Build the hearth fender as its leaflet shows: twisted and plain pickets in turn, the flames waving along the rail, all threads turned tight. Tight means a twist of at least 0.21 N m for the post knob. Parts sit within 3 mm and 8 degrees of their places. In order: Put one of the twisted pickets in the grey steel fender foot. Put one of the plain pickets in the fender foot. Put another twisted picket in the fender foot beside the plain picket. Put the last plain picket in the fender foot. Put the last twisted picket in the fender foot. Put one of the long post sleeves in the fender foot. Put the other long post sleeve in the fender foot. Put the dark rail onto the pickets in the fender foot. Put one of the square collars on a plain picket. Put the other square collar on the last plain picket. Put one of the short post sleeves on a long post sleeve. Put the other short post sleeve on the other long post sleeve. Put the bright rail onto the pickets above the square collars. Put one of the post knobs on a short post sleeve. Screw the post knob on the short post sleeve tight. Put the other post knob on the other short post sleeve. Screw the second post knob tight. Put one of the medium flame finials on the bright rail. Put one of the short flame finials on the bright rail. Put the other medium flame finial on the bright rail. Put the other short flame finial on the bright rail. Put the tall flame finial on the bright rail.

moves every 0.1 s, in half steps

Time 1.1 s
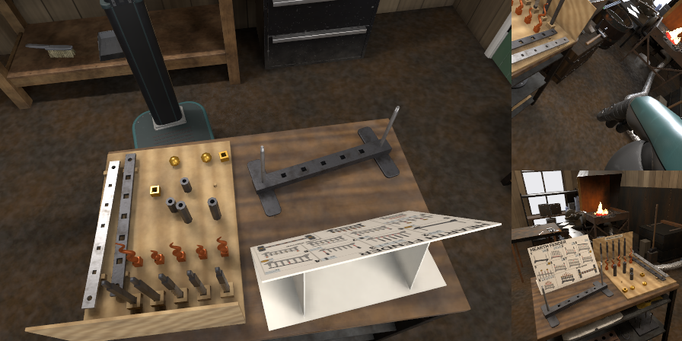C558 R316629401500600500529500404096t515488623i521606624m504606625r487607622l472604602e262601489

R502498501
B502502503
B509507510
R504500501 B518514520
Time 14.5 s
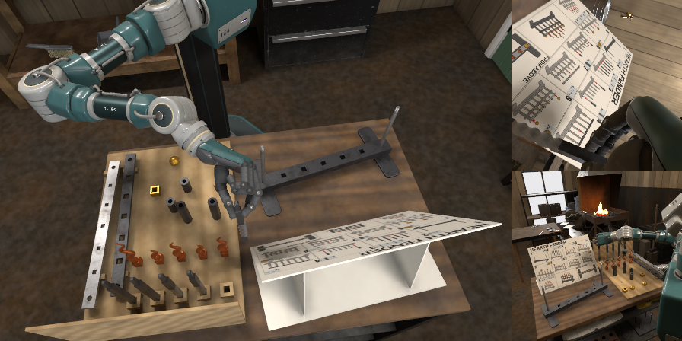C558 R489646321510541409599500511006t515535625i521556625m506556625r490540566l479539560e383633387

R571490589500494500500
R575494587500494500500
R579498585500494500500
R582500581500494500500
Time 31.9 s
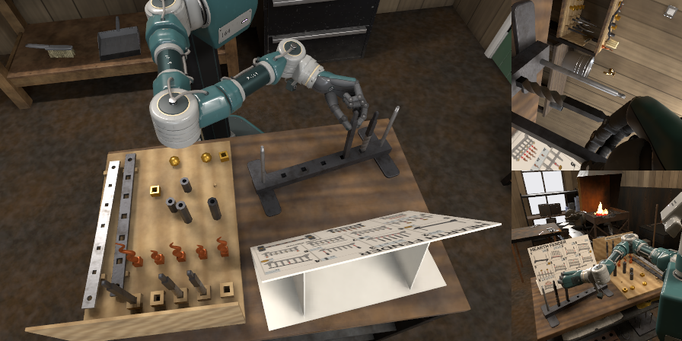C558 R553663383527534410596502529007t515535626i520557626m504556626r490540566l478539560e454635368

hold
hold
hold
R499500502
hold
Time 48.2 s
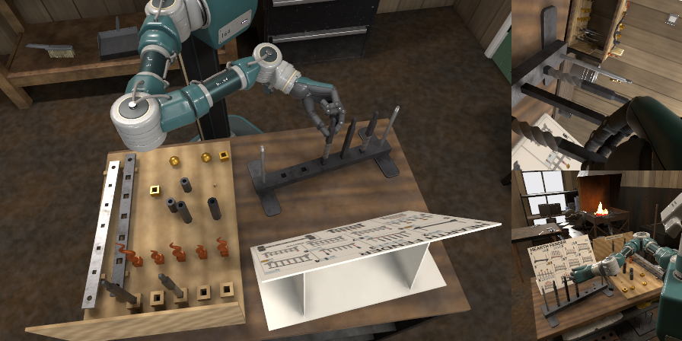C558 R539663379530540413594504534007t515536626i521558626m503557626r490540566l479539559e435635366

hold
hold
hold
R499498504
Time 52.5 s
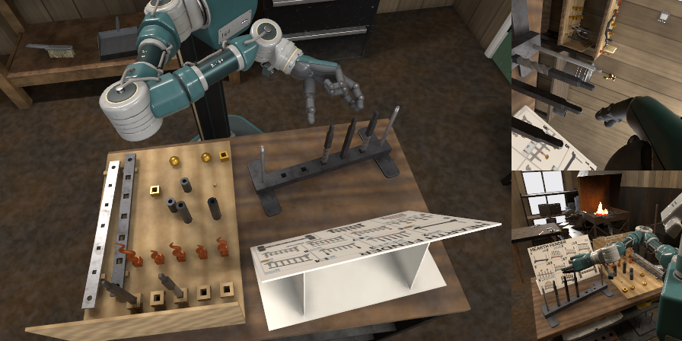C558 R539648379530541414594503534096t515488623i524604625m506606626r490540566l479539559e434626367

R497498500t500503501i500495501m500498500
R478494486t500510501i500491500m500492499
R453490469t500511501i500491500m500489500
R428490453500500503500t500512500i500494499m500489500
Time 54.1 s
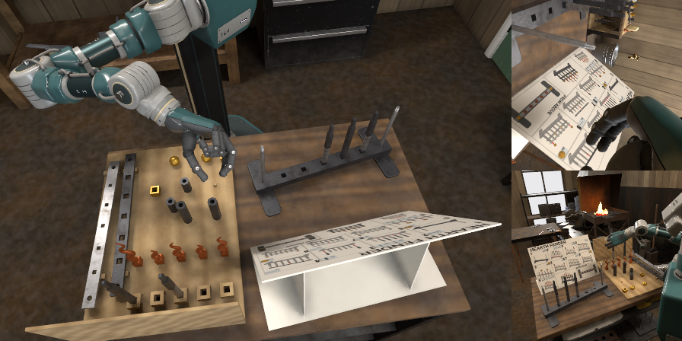C558 R471645337520553418595508529017t516533622i523564624m506565624r490540564l479539558e370638401

R406498442497508498500t500509498i500496499m500495499r500500499l500501499
R406498439495510496500t499490502i501505501m500504502r500500502l500500502
R409498439494510495500l500500501e483518534
R410498437494510495500e487520528
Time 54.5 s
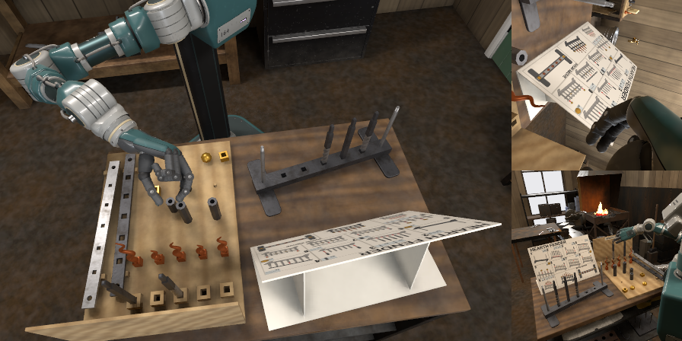C558 R450645323516549415597506522026t515527624i524568625m506568625r490540566l479539560e364641410

R412500434492510494500e490516520
R416504429492510494500i500501500e497512508
R420506427492510494500e502516501
R429508421492508494500
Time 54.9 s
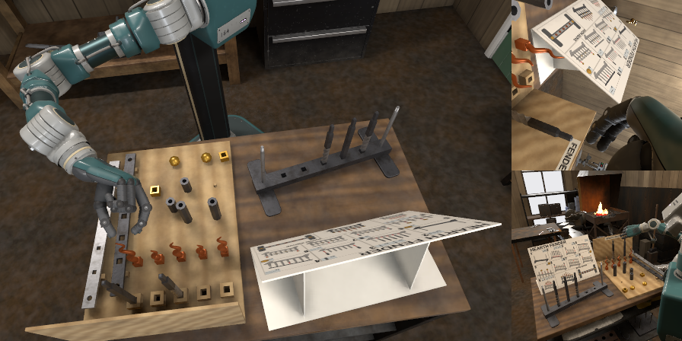C558 R432646308513544411599502515029t515524624i524569625m506568625r490540566l479539560e363645413

R439516417494508495500
R459528423497506498500
R477536436498506499500
R493544458
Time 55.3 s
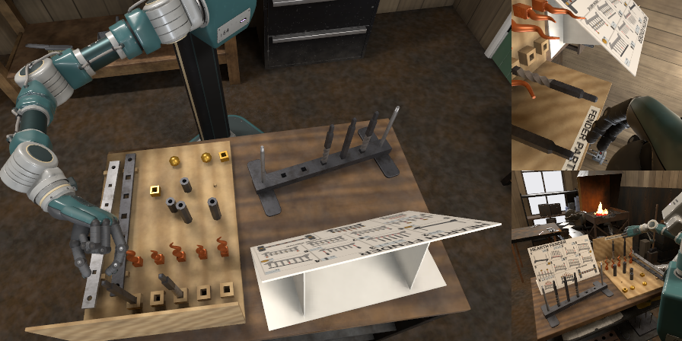C558 R424652292510542410599501511029t515524624i524569625m506568625r490540566l479539560e367644407

R501544478497504500500
R503528492
R502510501
hold
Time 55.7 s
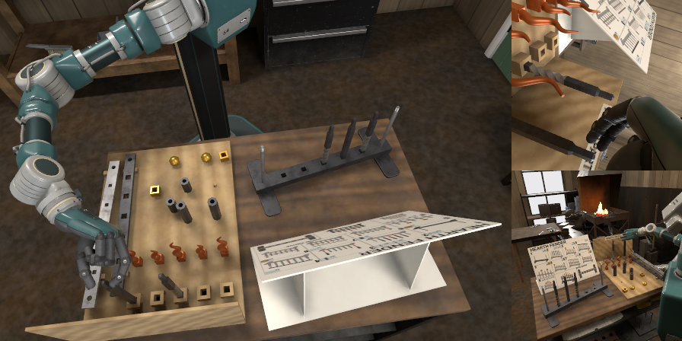C558 R424658290509541409599501510029t515524624i524569625m506568625r490540566l479539560e368644406

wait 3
R502498504
hold
R503496502
hold
R502498504
hold
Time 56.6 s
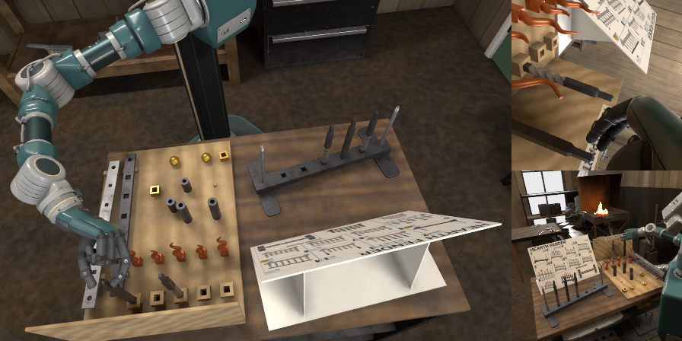C558 R424658290509541409599501510029t515524624i524569625m506568625r490540566l479539560e367644406

R500508503
R500526503
R499538502501500498500
R499538502
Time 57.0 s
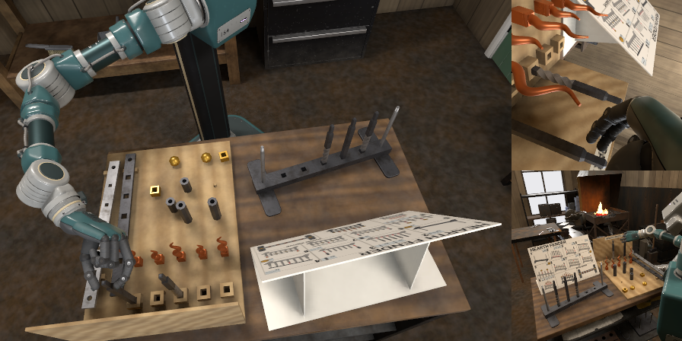C558 R424663290509542410599501510029t515524624i524569625m506568625r490540566l479539560e367645406

R500534503500500500500
R502528504
R502520504
hold
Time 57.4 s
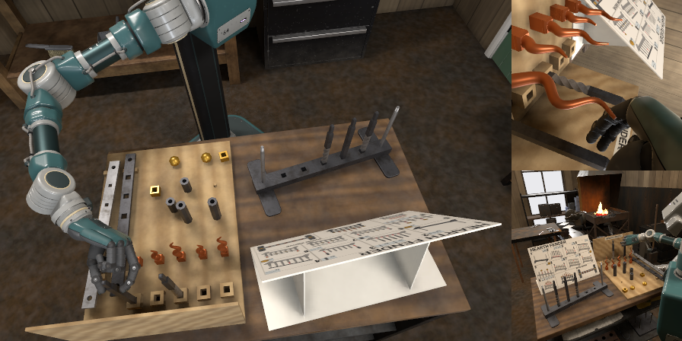C558 R424669290509542410599501510029t515524624i524569625m506568625r490540566l479539560e367646406

hold
hold
Rt501513501i498494501m498493501
hold
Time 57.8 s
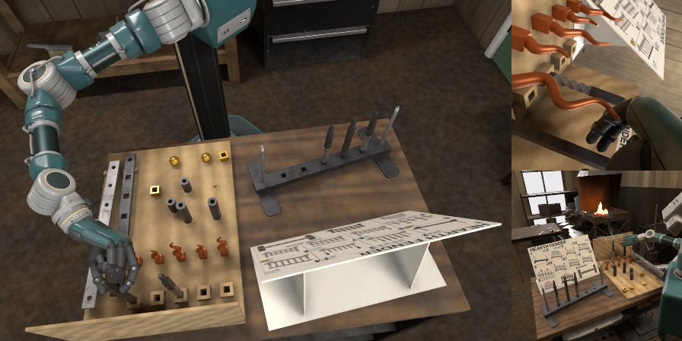C558 R424669290509542410599501510022t515529625i523567626m505565626r490540566l479539560e367646406

Rt501513500i498494500m498492500
Ri499493499m500490497
Rt500504499i499492499m500490497
Rt500506498i499493499m501489496
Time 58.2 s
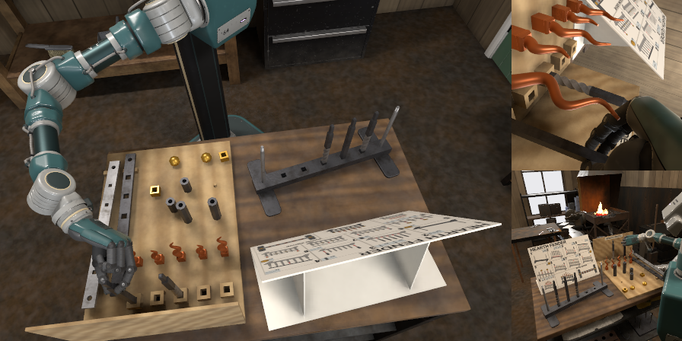C558 R424669290509542410599501510008t516535625i521559626m504558626r490540566l479539560e367646406

Rt500510497i499493499m500489496
Rt500514495i500492498m501488494
Rt500518494m501488493
Rt500521493i500490497m501487493
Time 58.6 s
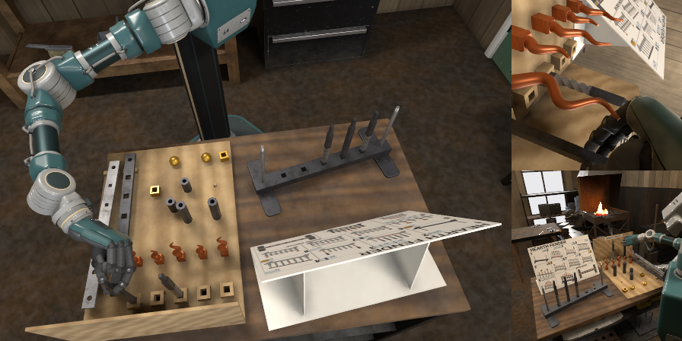C558 R424669290509542410599501510007t516534625i522557626m504556625r490540566l479539560e367646406

Rt500525491i499489496
hold
R500494503
R500476503t497509498i499492497m502493497
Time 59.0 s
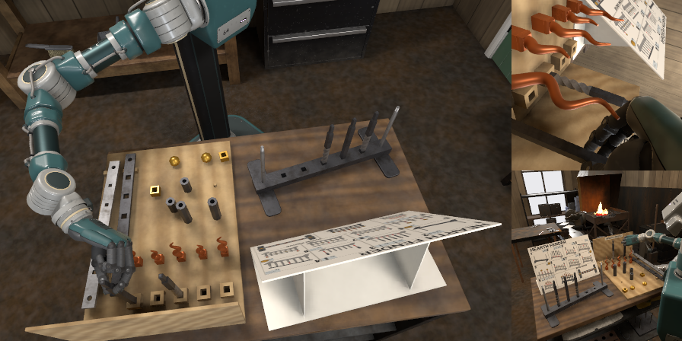C558 R424669290509542410599501510006t515535625i522556626m503556625r490540566l479539560e367646406

R503452502t497513497i498490496m502490496
R511428508t497517495i498488495m502488494
R519412514t499524492i499487494m501487493
R537410527t500528490i500487494e503490492
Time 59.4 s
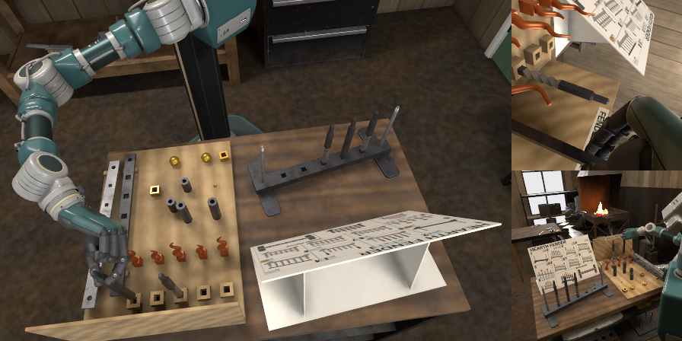C558 R427654291509542410599501510006t514532626i520553625m505554625r490540566l479539560e367643406

R555418540t499530488i500487494m500488492
R568432549500496500500
R578446556500494500500
R581460561500492500500
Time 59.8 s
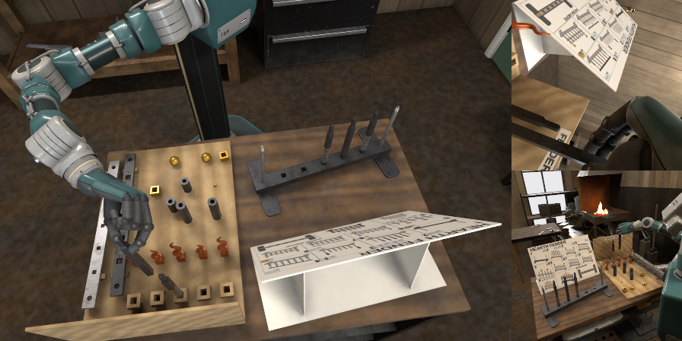C558 R442641301511542410599501513006t513533626i521554625m504555624r490540566l479539560e368641405

R584470565499492502500
R584480568497490500500
R584488571498490499500e506500492
R583494573500490500500
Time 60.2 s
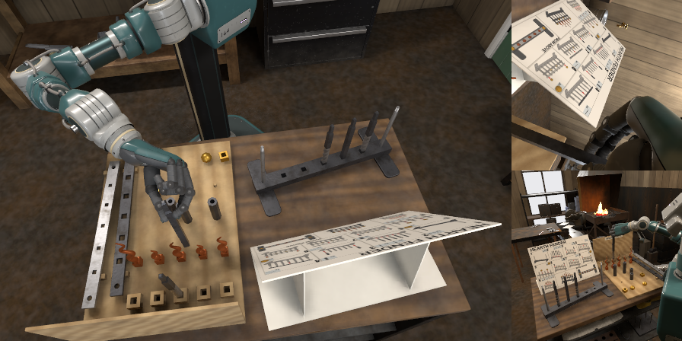C558 R460637315517541410598501519006t513533626i521554625m504555624r490540566l479539560e369639403

R582498574499490502500
R582504574499488502500
R579508575500488500500
R579512575500490500500
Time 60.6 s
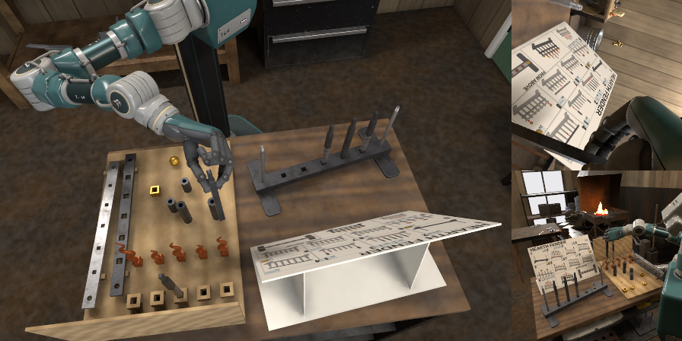C558 R477638330524541412596502527006t513533626i521554625m504555624r490540566l479539560e372637399

R579516575500492500500
R579518575500492500500
R578522576500492500500
R575524577
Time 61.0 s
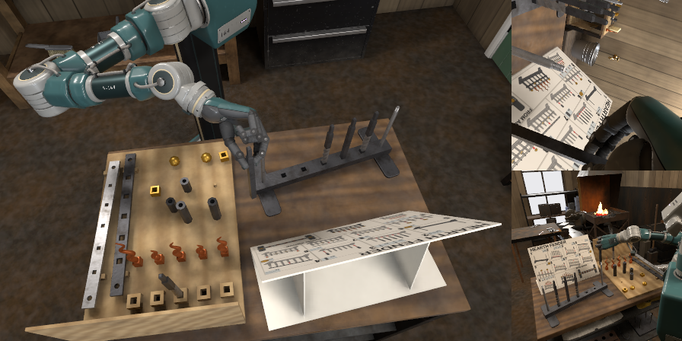C558 R494643346528541413595502532006t513533626i521554625m504555624r490540566l479539560e378635392

R575526577
R576530575500498500500
R576532575e578480447
R575534574e590482447
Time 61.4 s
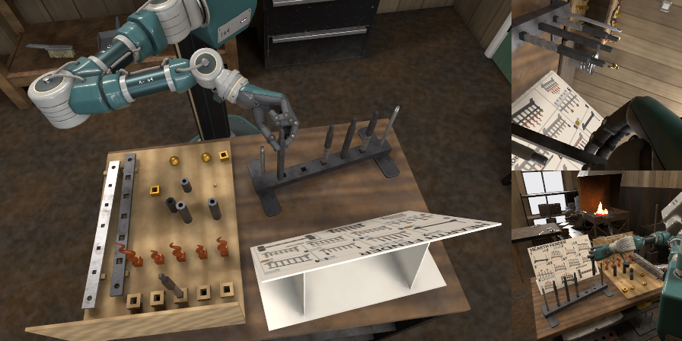C558 R511650361529541414594502533006t513533626i521554625m504555624r490540566l479539560e392631380

R573536573e596484449
R566542565e600498457
R557542554
R536542536
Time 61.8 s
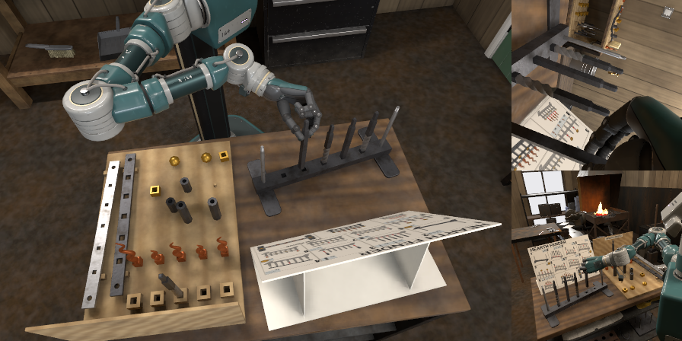C558 R524659373529541414594502533006t513533626i521554625m504555624r490540566l479539560e413630371

R518536520499500502500
R505520511
hold
hold
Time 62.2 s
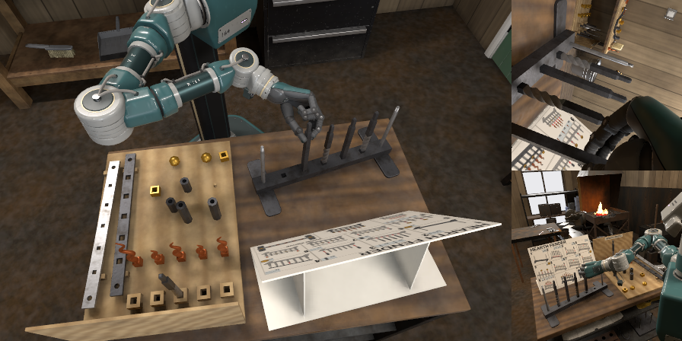C558 R526663375529541413594503533006t513533626i521554625m504555624r490540566l479539560e417632369

hold
R502498501503506500500
R503498502503512500500
R505498504503514500500
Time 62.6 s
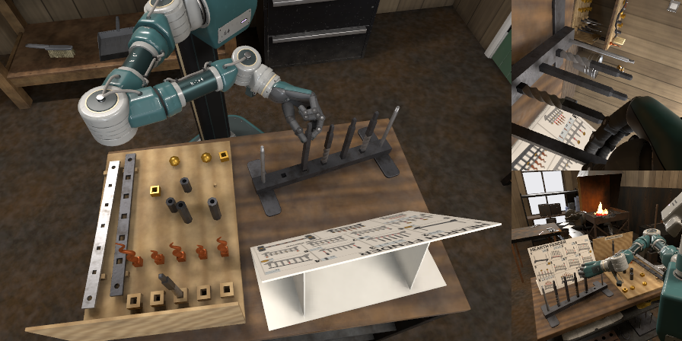C558 R526663374524542413596502528006t513533626i521554625m504555624r490540566l479539560e420632368

R505498504504514501500
R505498504504514501500
R505498504503512500500
R502498504503508500500
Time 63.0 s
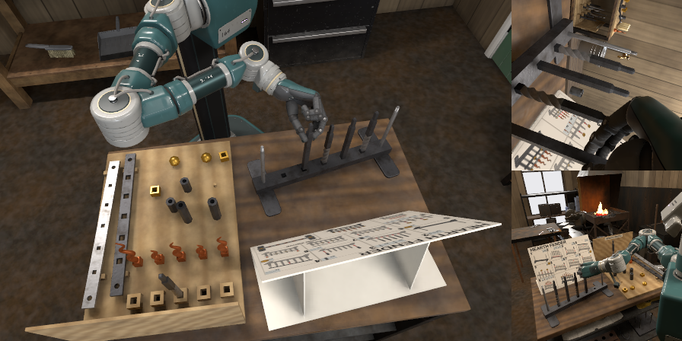C558 R527663374516545412598501519006t513533626i521554625m504555624r490540566l479539560e426632367

R500498503
hold
hold
hold
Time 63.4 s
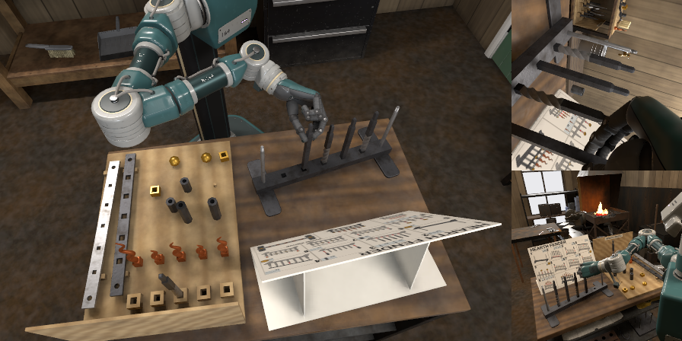C558 R526663374516545412598501518006t513533626i521554625m504555624r490540566l479539560e427632367

hold
hold
R499500502
hold
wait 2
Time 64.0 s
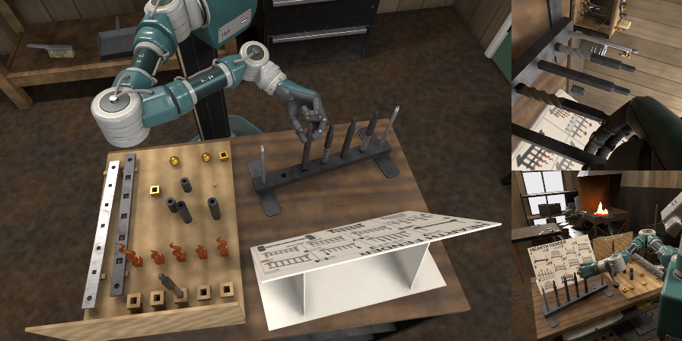C558 R526663374516545412598501518006t513533626i521554625m504555624r490540566l479539560e427632367

R499500504
R499504504
R499510504
R500510503
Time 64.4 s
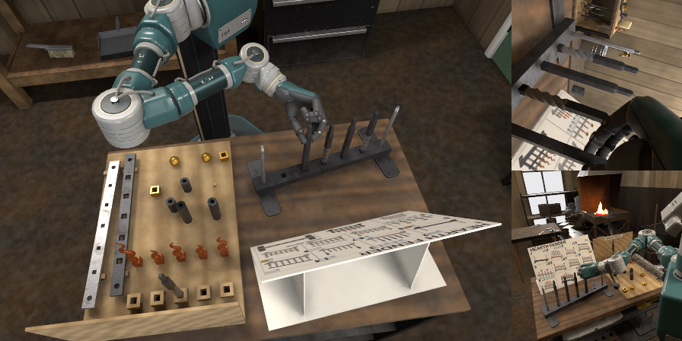C558 R526665374516545412598501518006t513533626i521554625m504555624r490540566l479539560e427633367

R500506503
hold
hold
hold
R500506503
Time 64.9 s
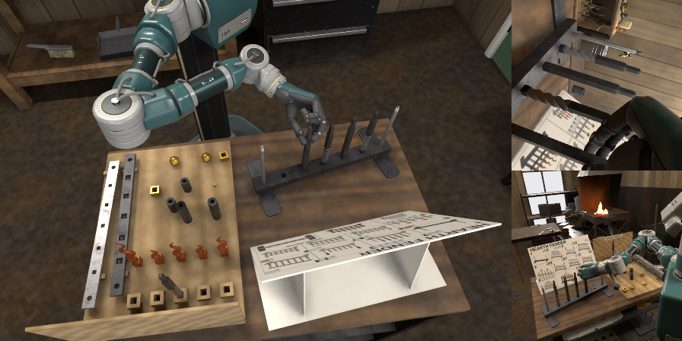C558 R526665374516545412598501518006t513533626i521554625m504555624r490540566l479539560e427633367

R500516503
R499518504
R499514504
R499508504
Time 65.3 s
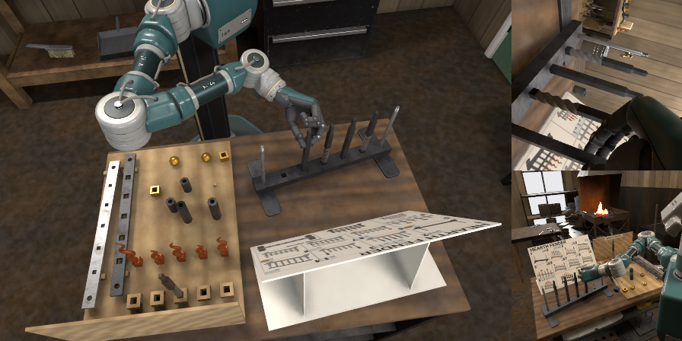C558 R526669375516545412598501518006t513533626i521554625m504555624r490540566l479539560e427635367

hold
hold
R500496503t497506499i500498500m500498500
R500490503t499502500i500499500m500499500
R500472503t500499500i500501500m500500499
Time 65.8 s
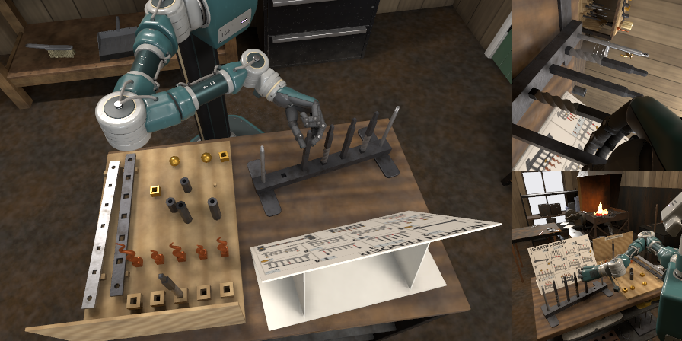C558 R526668374516545412598501518009t513531627i521555625m504556625r490540566l479539560e427635367

R500450503m500501499e496468502
R499428504t500499499i500502499m500502499
R498420506t500499499m500503500
R499432504t500494499i500507500m500507501
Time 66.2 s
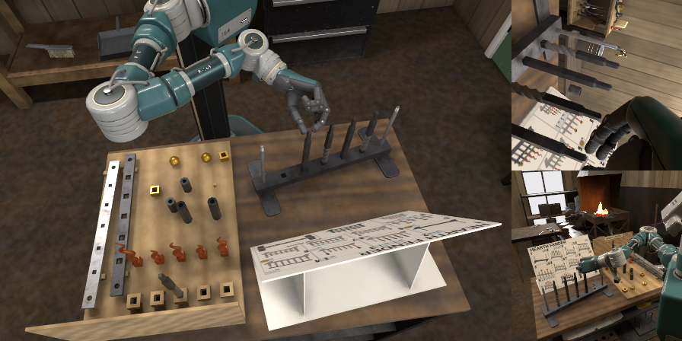C558 R526653375516545412598501518012t513530626i521557624m504558624r490540566l479539560e426628367

R502450501t501491499i501513501m501512501
R503472500t501494499i502511501
Rm501506501
R500498503t501500499
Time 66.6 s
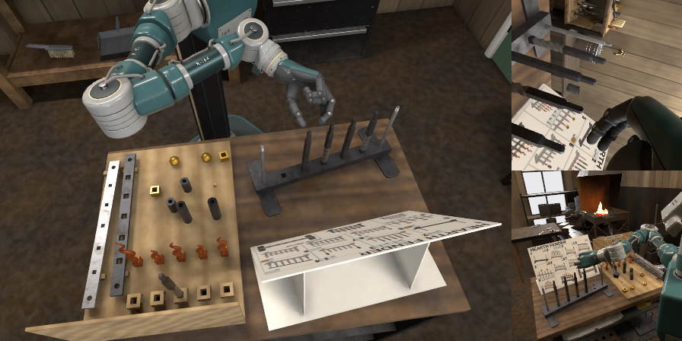C558 R526648374516545412598501518030t515524624i523569625m505569625r490540566l479539560e426625368

Rt501501500m501500500
Rt501498500i501503500m501503500
Rt500492500i501509500m501508500
Rt500487500i500514500m500514500
Rt500483500i500517500m500516500
